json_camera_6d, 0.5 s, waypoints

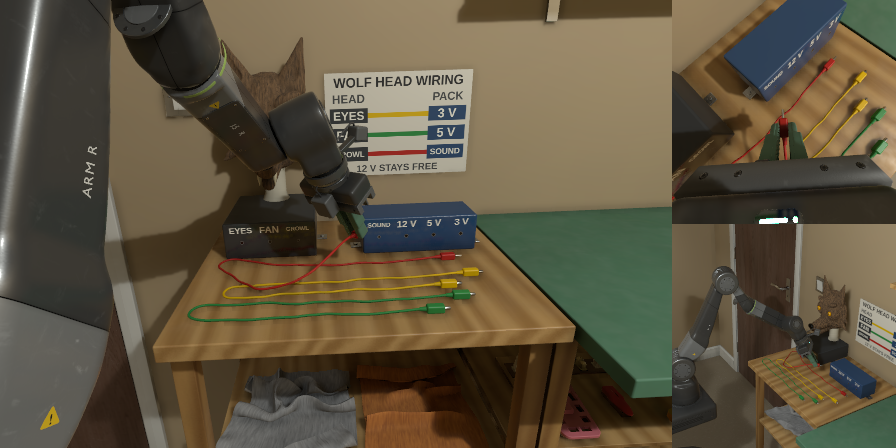R 35 8 741, 36 66 66, 77 19 -61, 12. Camera 347, -3 -94 -34
{"arm": {"position": [0.035, 0.008, 0.741], "rotation": [0.529, -0.725, 0.441, 0.769, 0.190, -0.610], "gripper": 0.012}}

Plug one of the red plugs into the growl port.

{"arm": {"position": [-0.047, 0.014, 0.743], "rotation": [0.100, -0.780, 0.618, 0.990, 0.015, -0.142], "gripper": 0.000}}
